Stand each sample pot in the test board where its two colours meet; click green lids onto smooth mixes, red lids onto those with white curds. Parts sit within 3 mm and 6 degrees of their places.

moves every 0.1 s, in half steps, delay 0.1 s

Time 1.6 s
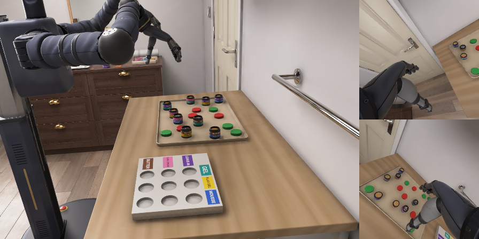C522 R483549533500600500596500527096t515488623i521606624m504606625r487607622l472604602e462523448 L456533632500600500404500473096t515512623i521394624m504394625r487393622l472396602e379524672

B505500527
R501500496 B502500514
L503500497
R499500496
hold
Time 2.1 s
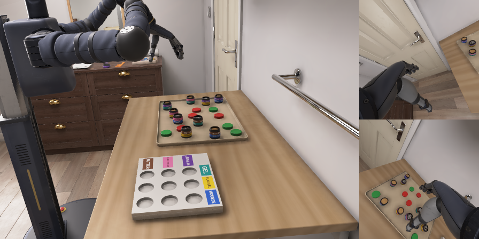C522 R484549539500600500595500532096t515488623i521606624m504606625r487607622l472604602e467523454 L452533637500600500405500468096t515512623i521394624m504394625r487393622l472396602e373524673

L500500500
hold
hold
hold
hold
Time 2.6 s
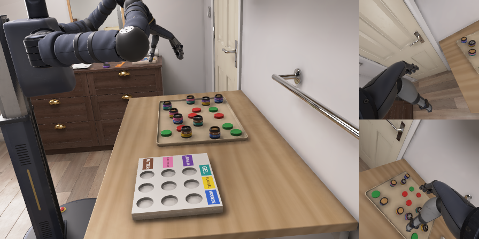C522 R484549539500600500595500532096t515488623i521606624m504606625r487607622l472604602e467523453 L452533637500600500405500468096t515512623i521394624m504394625r487393622l472396602e374524673

Rr500498500
Ri501500500m501500500r500475500l501490505
Ri502500500m502500500r501445484l504460505
Ri502500500r502442458l507438483
Rr502464448l506450456
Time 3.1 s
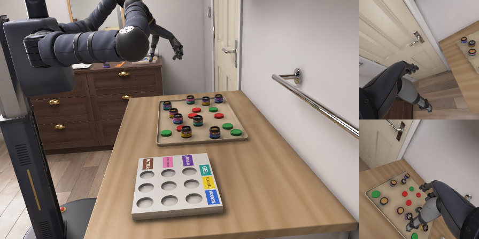C522 R484549539500600500595500532096t515488623i523605624m506606625r489544591l478548597e467523453 L452533637500600500405500468096t515512623i521394624m504394625r487393622l472396602e374524673

Rr501489464l503478457
Rr501499485l500499478
Rl500500494
R501502496500502500500t500505501i500492501m500495500l500501496
R505512481500512500500t500512501i500485501m500488500
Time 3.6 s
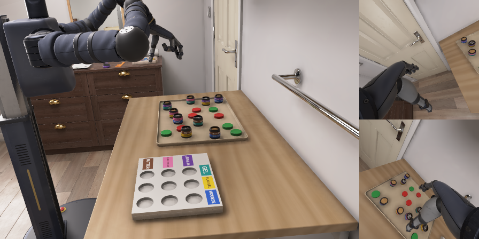C522 R484549539500600500595500532096t515489623i523603625m506605625r490540567l478538562e467523453 L452533637500600500405500468096t515512623i521394624m504394625r487393622l472396602e374524673

R512526460500522500500t500512501i501486500m500488500
R521542435500526500500t500513500i501489500m500488500
R526556418500526500500t500512500i500488500m500488500
R527562410500526500500t500513500i500494500m500488500
R527564410500524500500t500505500i500495500m500495500
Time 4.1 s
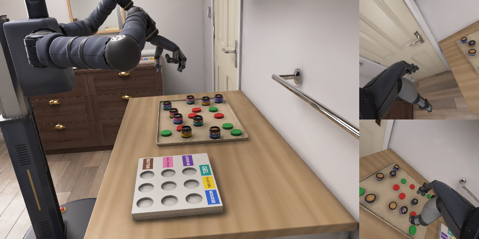C522 R489561521500600500600500509058t515510624i524582625m506584625r490540567l478539560e459529439 L452533637500600500405500468096t515512623i521394624m504394625r487393622l472396602e373524673

R529566412500526500500t500504500m501495500
R528568414500526500500t500504500i500496500r500500499
R526570416498526500500t501519498i499490499m500490498r500500497l501500498
R526572418498526500500t500506500i500496500m500496500r500500499l500500499
R524576423500526500500t500496500i500503500m500502500r500500501
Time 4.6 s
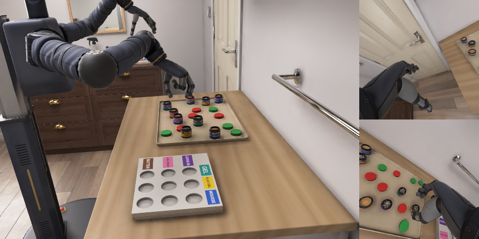C522 R497580498500600500599500485035t516524624i523573625m506575624r490540565l479539559e446534425 L452533637500600500405500468096t515512623i521394624m504394625r487393622l472396602e373524673

R522578433500526500500l500500501
R514566456500524498500
R507550477500522498500
R502526492498514500500
hold
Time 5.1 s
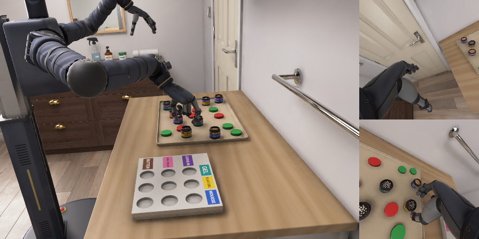C522 R500595487500600500594500466049t515515624i524579625m507580625r490540566l479539560e443538422 L452533637500600500405500468096t515512623i521394624m504394625r487393622l472396602e373524673

hold
hold
hold
R500502500
R502516500
R502532500
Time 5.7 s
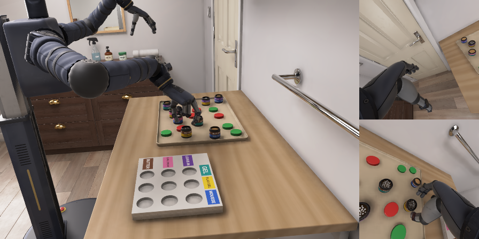C522 R500598488500600500594500466049t515515624i524579625m507580625r490540566l479539560e443538423 L452533637500600500405500468096t515512623i521394624m504394625r487393622l472396602e374524673

R502538500
R500536500
R500528502
R500520502
R500510500
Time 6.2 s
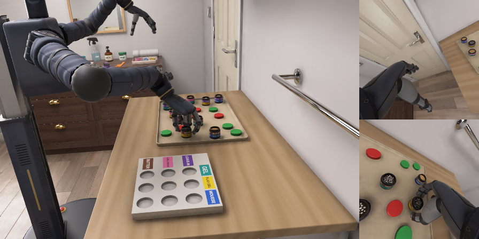C522 R501605488500600500594500466049t515515624i524579625m507580625r490540566l479539560e444541424 L452533637500600500405500468096t515512623i521394624m504394625r487393622l472396602e374524673

hold
hold
hold
Rt500506500i500492500m500492500
Ri500490500m500489500
Ri500495500m500495500
